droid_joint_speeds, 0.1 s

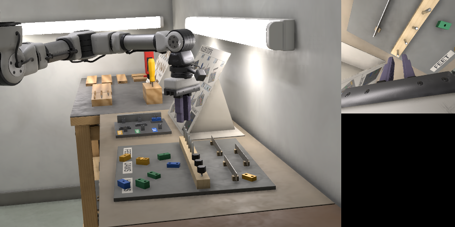R joints -61 93 88 105 86 92 4, 727 70 93, 0 1 -100, -75 -67 0, 20. Torso joints 625. Base. Camera 511 -1314 404, 12 97 -21, 99 -14 -5

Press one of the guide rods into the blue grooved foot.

[-0.01, -0.06, 0.04, 0.02, 0.06, -0.06, -0.01, 0.82, -0.001, 0.000, 0.000, 0.00]
